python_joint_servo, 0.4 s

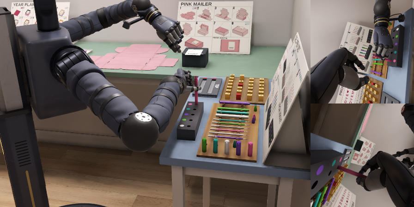R joints 24 76 -36 134 48 -16 -50, 503 -195 109, 94 9 -33, -8 100 4, 0, tips 15 37 124, 16 57 125, 6 44 66, -10 42 59, -21 40 53. L joints 95 28 -74 109 83 -52 -11, 491 -79 227, 43 -22 -87, 3 97 -23, 9, tips 15 -30 124, 15 -63 125, 6 -44 74, -10 -40 66, -21 -39 60. Torso joints 559. Base. Camera -205 -1308 615, 40 83 -39, 89 -45 -5
right.servo_j([0.417, 1.335, -0.623, 2.336, 0.842, -0.279, -0.879])
right.gripper.move(0.000)
right.move_thumb(0.015, 0.037, 0.124)
right.move_index(0.016, 0.057, 0.125)
right.move_middle(0.006, 0.044, 0.066)
right.move_ring(-0.010, 0.042, 0.059)
right.move_little(-0.021, 0.040, 0.053)
left.servo_j([1.663, 0.482, -1.297, 1.899, 1.456, -0.904, -0.187])
left.gripper.move(0.009)
left.move_thumb(0.015, -0.030, 0.124)
left.move_index(0.015, -0.063, 0.125)
left.move_middle(0.006, -0.044, 0.074)
left.move_ring(-0.010, -0.040, 0.066)
left.move_little(-0.021, -0.039, 0.060)
torso.move(0.559)
base.move(0.000, 0.000, 0.000)

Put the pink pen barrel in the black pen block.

right.servo_j([0.394, 1.333, -0.621, 2.330, 0.821, -0.266, -0.876])
right.move_thumb(0.016, 0.043, 0.122)
right.move_index(0.017, 0.053, 0.123)
left.move_thumb(0.015, -0.029, 0.124)
left.move_index(0.015, -0.064, 0.125)
left.move_ring(-0.010, -0.040, 0.065)
left.move_little(-0.021, -0.039, 0.059)
